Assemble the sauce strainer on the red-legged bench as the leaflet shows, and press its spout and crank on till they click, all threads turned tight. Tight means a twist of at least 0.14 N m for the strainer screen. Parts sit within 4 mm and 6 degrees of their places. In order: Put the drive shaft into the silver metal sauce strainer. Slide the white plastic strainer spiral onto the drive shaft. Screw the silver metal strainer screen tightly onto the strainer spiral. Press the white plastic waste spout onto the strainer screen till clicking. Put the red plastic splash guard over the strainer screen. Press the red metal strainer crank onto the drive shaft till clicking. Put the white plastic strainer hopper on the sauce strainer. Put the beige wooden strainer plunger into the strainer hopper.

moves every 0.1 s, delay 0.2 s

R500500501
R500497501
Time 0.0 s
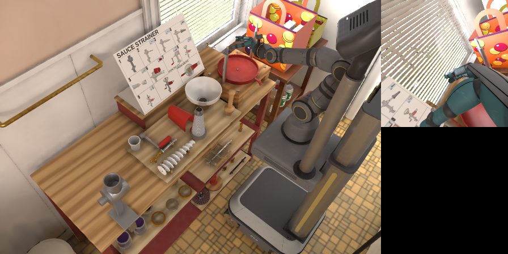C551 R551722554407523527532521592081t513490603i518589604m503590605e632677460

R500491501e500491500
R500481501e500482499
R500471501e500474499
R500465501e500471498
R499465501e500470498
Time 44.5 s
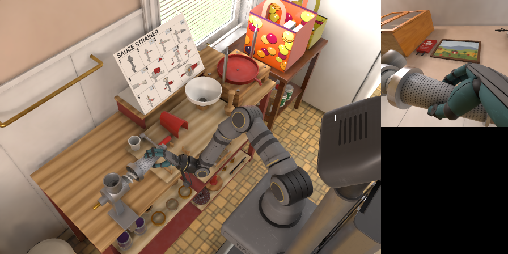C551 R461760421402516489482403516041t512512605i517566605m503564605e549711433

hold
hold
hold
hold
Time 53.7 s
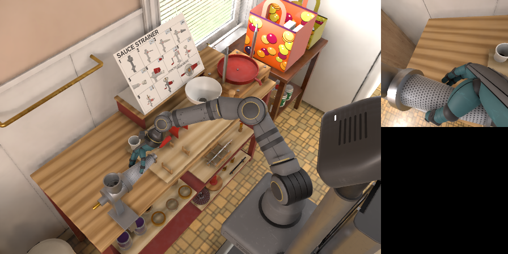C551 R452760413479557421435553555059t512504604i518575606m504575605e554693429

R507498494542500549500
R507498494542500549500
R507500495542500549500
R506501496542501549500
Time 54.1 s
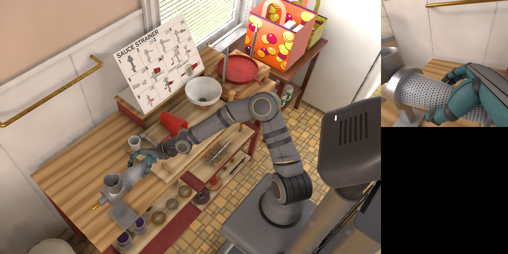C551 R452760413448568448424491564059t512504604i518575606m504575605e559684425

R505503497542501549500
R504505497541501548500
R504506497536501543500
R504507497529501535500
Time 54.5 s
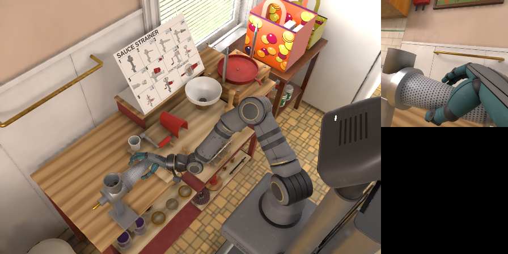C551 R453760412418551474443432547059t512504604i518575606m504575605e552693428

R503506498519500523500
R502504499511500513500
hold
hold
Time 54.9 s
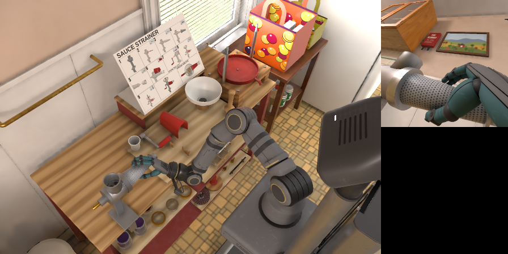C551 R453760412403521487476405519059t512504604i518575606m504575605e544709430

R500500500
hold
hold
hold
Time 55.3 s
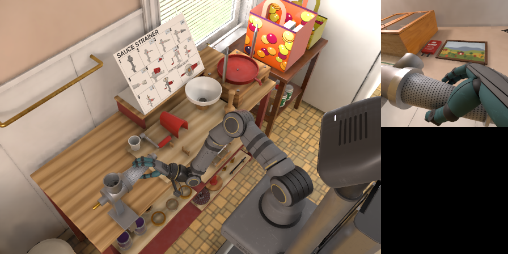C551 R454760412402517488481403515059t512504604i518575606m504575605e543712430

hold
R499499500
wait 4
Rt500506500i500496500m500495500
hold
Ri500496500m500495500
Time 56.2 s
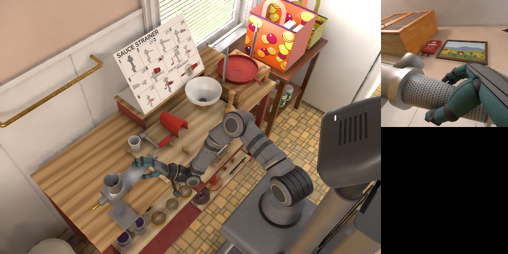C551 R453760412402517488481403515059t512504604i518575606m504575605e542712429

Rt500505500i500496500m500495500
Rt501500500i500496500m500495500
Ri500495500m500495500
Rt500499500i500495500m500494500
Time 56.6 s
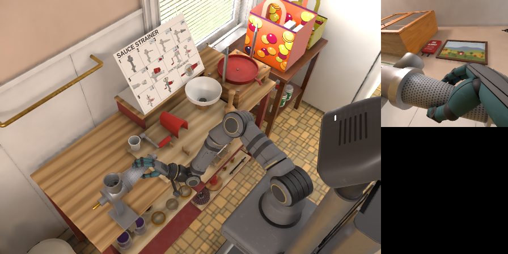C551 R453760412402517488481403515047t512509604i518570606m504568606e542712429

Rt500507500i500497500m500498500
Rt501523497i499488498m500494498
Rt503536490i499480495m500490496
R500499501497500497500t504538488i499476494m500487496
R500498501493500492500t504538487i500474493m500485496
R499497501486500484500
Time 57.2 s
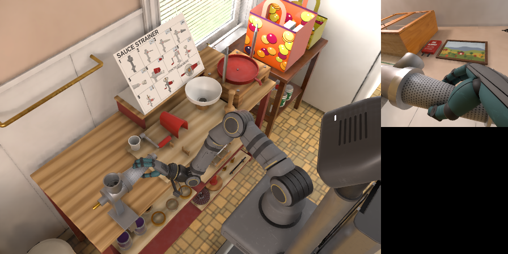C551 R453760412402517488481403515042t512511604i517567605m504565605e542712429

R499496502478500476500
R498495502472500469500t504538487
R498495502469500465500
R498495502468500463500
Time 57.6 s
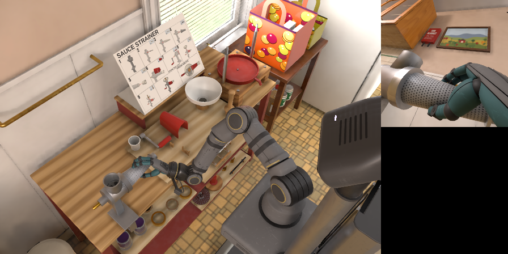C551 R453760412406530484466410528041t512511604i519566605m503564605e545707430

R498496502467500463500
R497496502467500462500
R497496503467500462500
R497497503467500462500
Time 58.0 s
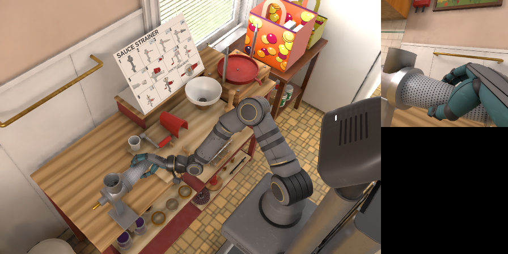C551 R453760412422555470438442553041t512511604i519565605m503564605e552692427

R496498503467500462500
R496498504467500462500
R496499504467500462500
R496499504467500462500
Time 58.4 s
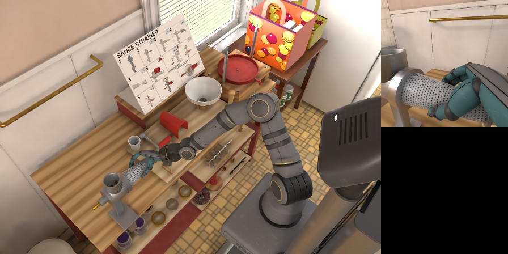C551 R452760412446567449424489565041t512511604i519565605m503564605e558684424

R496500504467500463500
R497500504467499463500
R497501504466499463500t506539487m501487496
R497501503469499466500
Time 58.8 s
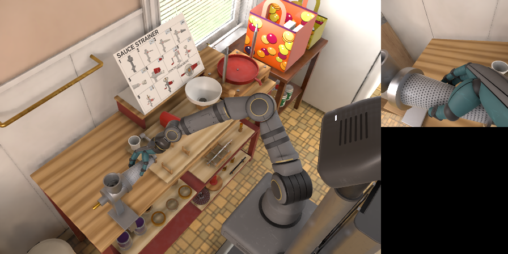C551 R452760412472562427431539560041t511511604i519565605m503564605e558690428

R497501503473499471500
R498500502481499479500
R499499502488500487500
hold
